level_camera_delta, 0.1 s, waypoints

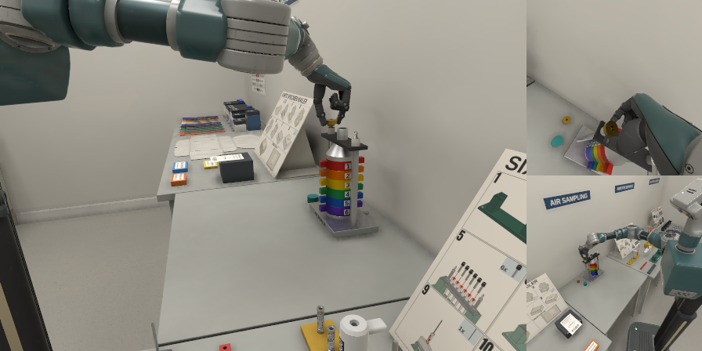R 165 144 865, 0 100 0, 98 0 19, 13, tips 15 26 125, 17 64 125, 6 45 69, -10 42 62, -22 41 56. Base. Camera 388, -2 31 95, 100 5 0

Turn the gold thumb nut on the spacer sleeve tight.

R499500501500499500487t504500499i498502500m500500500r500500500l500500500 B500500500
